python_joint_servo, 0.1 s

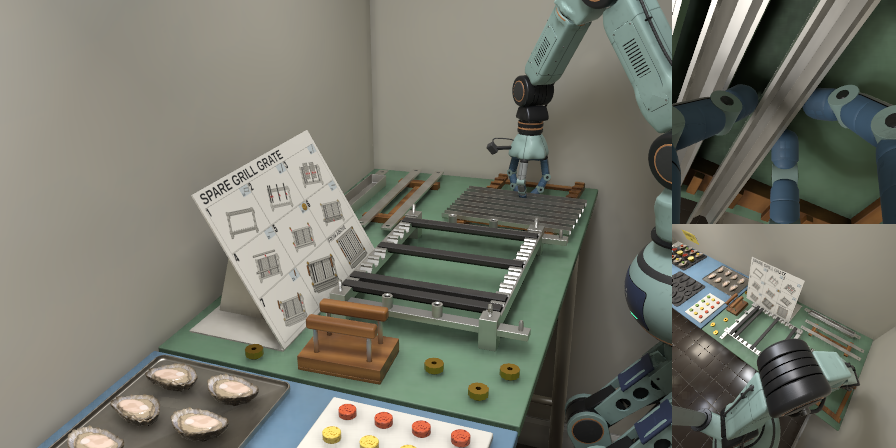R joints 52 19 120 17 38 44, 240 -311 31, 2 5 -100, -33 -94 -6, 28, tips 0 -26 147, 19 11 146, -15 10 147. Torso joints 230. Base. Camera 424 1450 664, 15 -91 -38, -99 -15 -4
arm.servo_j([0.901, 0.337, 2.095, 0.295, 0.656, 0.774])
arm.gripper.move(0.028)
arm.move_thumb(0.000, -0.026, 0.147)
arm.move_index(0.019, 0.011, 0.146)
arm.move_middle(-0.015, 0.010, 0.147)
torso.move(0.230)
base.move(0.000, 0.000, 0.000)

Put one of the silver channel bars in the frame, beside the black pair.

arm.gripper.move(0.024)
arm.move_middle(-0.010, 0.006, 0.147)
